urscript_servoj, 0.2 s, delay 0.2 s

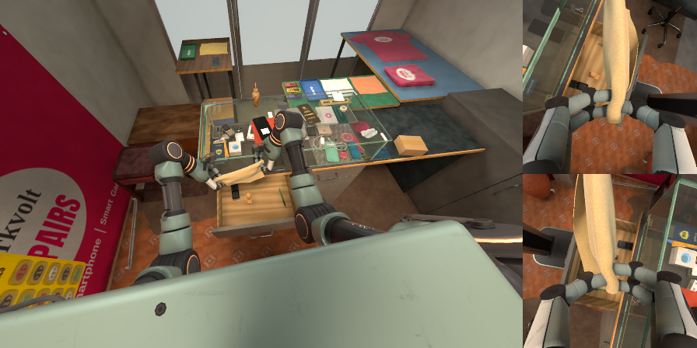R joints 23 -9 88 17 -110 -5, 520 -85 395, -2 41 -91, 97 23 9, 0, tips 0 -7 129, 12 9 131, -12 7 131. L joints 14 -8 100 23 -111 25, 476 81 398, 2 -48 -88, -97 -23 10, 0, tips 0 13 129, 12 -3 131, -12 -5 131. Torso joints 928. Base. Camera 111 -16 998, 52 -10 -85, -19 -98 0
servoj([0.4088, -0.1604, 1.5280, 0.2973, -1.9205, -0.0815]) # right
rq_move(255) # right
set_thumb([0.000, -0.007, 0.129]) # right
set_index([0.012, 0.009, 0.131]) # right
set_middle([-0.012, 0.007, 0.131]) # right
servoj([0.2428, -0.1410, 1.7492, 0.3948, -1.9306, 0.4412]) # left
rq_move(255) # left
set_thumb([0.000, 0.013, 0.129]) # left
set_index([0.012, -0.003, 0.131]) # left
set_middle([-0.012, -0.005, 0.131]) # left
set_torso([0.928])
set_base([0.000, 0.000, 0.0000])

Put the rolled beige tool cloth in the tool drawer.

servoj([0.4101, -0.1593, 1.5265, 0.2989, -1.9205, -0.0815]) # right
set_thumb([0.000, -0.002, 0.126]) # right
set_index([0.012, 0.003, 0.128]) # right
set_middle([-0.012, 0.002, 0.128]) # right
servoj([0.2430, -0.1407, 1.7520, 0.3939, -1.9293, 0.4393]) # left
set_thumb([0.000, -0.002, 0.120]) # left
set_index([0.012, 0.009, 0.123]) # left
set_middle([-0.012, 0.007, 0.123]) # left
set_base([-0.013, -0.003, -0.0004])
